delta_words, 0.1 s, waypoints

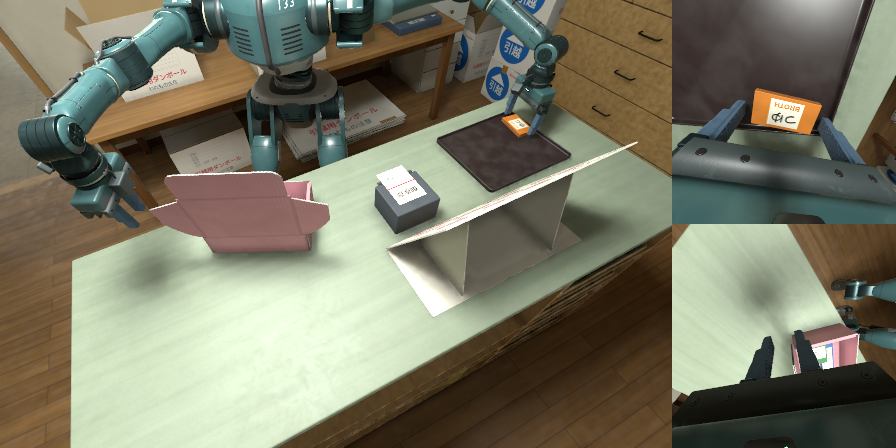R -433 504 422, 1 99 11, 0 -11 99, 30. L 526 663 876, -1 100 -1, -31 1 95, 102. Base. Camera 695, -5 80 60, 100 6 0

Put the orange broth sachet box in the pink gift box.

R right 0 ccw 1 L down 11 ccw 1 B500501500
